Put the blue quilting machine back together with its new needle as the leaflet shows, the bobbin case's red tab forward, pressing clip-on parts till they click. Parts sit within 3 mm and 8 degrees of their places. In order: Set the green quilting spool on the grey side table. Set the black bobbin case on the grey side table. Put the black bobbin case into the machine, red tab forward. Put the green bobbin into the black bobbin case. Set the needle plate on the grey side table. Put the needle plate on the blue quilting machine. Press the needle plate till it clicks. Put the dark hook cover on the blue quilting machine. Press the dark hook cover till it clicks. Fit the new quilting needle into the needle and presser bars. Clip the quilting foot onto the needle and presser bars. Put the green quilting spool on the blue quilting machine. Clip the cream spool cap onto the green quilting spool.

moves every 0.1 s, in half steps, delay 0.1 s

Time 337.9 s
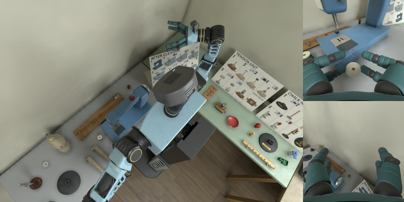C566 R546666405405528513510490599112t519434631i519566631m481566631r481434631e620722412 L490800306489535593599500512029t519523609i519477609m481477609r481523609e468719220

L457472565500470500500m500503498r500497499
L455484566501470502500
L455494566503470501500
L458504562503474501500m500503499e531552511
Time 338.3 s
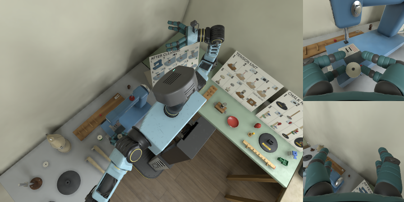C566 R546666406405528513510490599112t519434631i519566631m481566631r481434631e620722412 L482797317473535590596500528029t519523609i519477609m481477609r481523609e471724220

L464508556502476499500
L469512547500480500500
L476514538500484500500
L483512528r500496499
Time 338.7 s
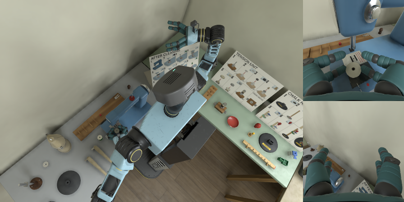C566 R546666406405528513510490599112t519434631i519566631m481566631r481434631e620722412 L477799325463534586592500540029t519523609i519477609m481477609r481523609e476732222

L488510522m500504499
L489510520
L489510520r500496498
L489510520
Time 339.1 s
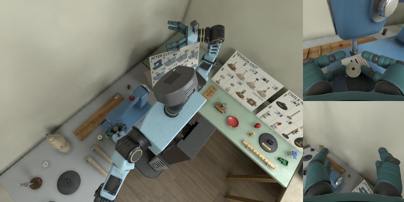C566 R546666406405528513510490599112t519434631i519566631m481566631r481434631e620722412 L475800328461534586591500541029t519523609i519477609m481477609r481523610e477735224

L492508516
L494504511
hold
Lm500504498
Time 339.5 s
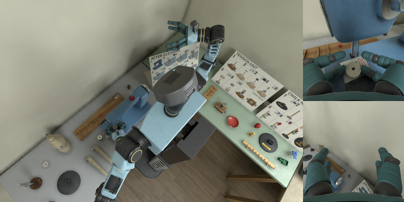C566 R546666406405528513510490599112t519434631i519566631m481566631r481434631e620722412 L473802331461534585591500541029t519523609i519477609m481477609r481523609e478737225

hold
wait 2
Lr500496497
hold
hold
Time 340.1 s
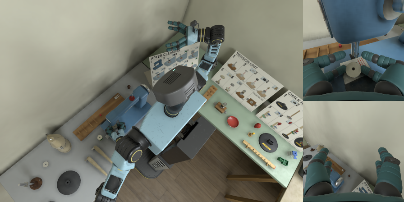C566 R546666406405528513510490599112t519434631i519566631m481566631r481434631e620722412 L473802331461534585591500541029t519523609i519477609m481477609r481523609e478737225

hold
L496500502500504500500m500503497
L493502505500510500500r500496498
L489502509500514500500
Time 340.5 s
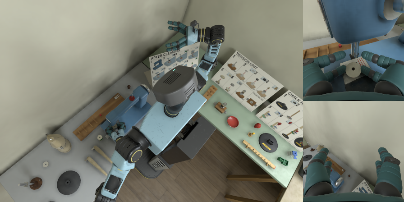C566 R546666406405528513510490599112t519434631i519566631m481566631r481434631e620722412 L473802332463534586592500540029t519523609i519477609m481477609r481523609e477737225

L489502511500514500500m500504498
L490502508500510500500
L494502507m500504499r500496499
L495502504
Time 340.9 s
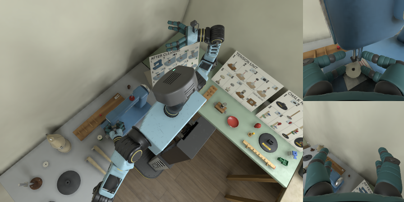C566 R546666406405528513510490599112t519434631i519566631m481566631r481434631e620722412 L472802333468535588594500534029t519523609i519477609m481477608r481523609e475736226

L494502502
L496502502
Lm500504499
hold
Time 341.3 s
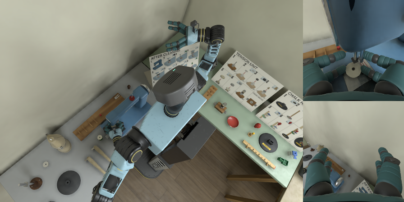C566 R546666406405528513510490599112t519434631i519566631m481566631r481434631e620722412 L471802334468534588594500534029t519523609i519477609m481477609r481523609e475736226

hold
hold
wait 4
Lt500505503i500495503m500498503r500501502
Lm500497503r500502502
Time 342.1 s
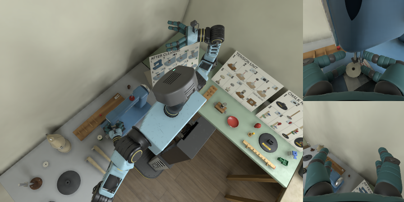C566 R546666406405528513510490599112t519434631i519566631m481566631r481434631e620722412 L471803334468534588594500534030t519523609i519477609m481477609r481523609e475737227

Lm500497503r500503502
Lm500497502
Lm500498500r500503501
hold
Lm500499499
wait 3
